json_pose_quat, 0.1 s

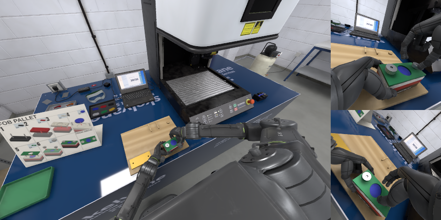R 394 -234 102, -5 0 -100, 96 26 -5, 32, tips 12 17 104, 20 61 106, 5 62 105, -8 34 55, -18 33 49. L 389 -182 40, 0 -84 -55, -100 0 0, 52, tips 13 -8 105, 20 -73 105, 5 -72 105, -8 -36 47, -19 -35 43. Base. Head -26 47. Camera 125 -37 723, 61 -30 -73, -44 -90 0
{"right": {"position": [0.394, -0.234, 0.102], "rotation": [0.022, -0.607, -0.794, 0.015], "gripper": 0.032, "thumb": [0.012, 0.017, 0.104], "index": [0.020, 0.061, 0.106], "middle": [0.005, 0.062, 0.105], "ring": [-0.008, 0.034, 0.055], "little": [-0.018, 0.033, 0.049]}, "left": {"position": [0.389, -0.182, 0.040], "rotation": [0.338, 0.623, -0.620, 0.336], "gripper": 0.052, "thumb": [0.013, -0.008, 0.105], "index": [0.020, -0.073, 0.105], "middle": [0.005, -0.072, 0.105], "ring": [-0.008, -0.036, 0.047], "little": [-0.019, -0.035, 0.043]}, "base": [0.000, 0.000, 0.000], "head": [-0.453, 0.821]}

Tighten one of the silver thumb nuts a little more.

{"right": {"position": [0.392, -0.221, 0.102], "rotation": [0.018, -0.525, -0.851, 0.012], "thumb": [0.013, 0.017, 0.104], "index": [0.020, 0.062, 0.105], "little": [-0.017, 0.033, 0.049]}, "left": {"position": [0.389, -0.182, 0.041], "rotation": [0.338, 0.622, -0.622, 0.336], "gripper": 0.038, "thumb": [0.012, -0.022, 0.104], "index": [0.020, -0.064, 0.105], "middle": [0.006, -0.063, 0.104], "little": [-0.018, -0.035, 0.043]}}
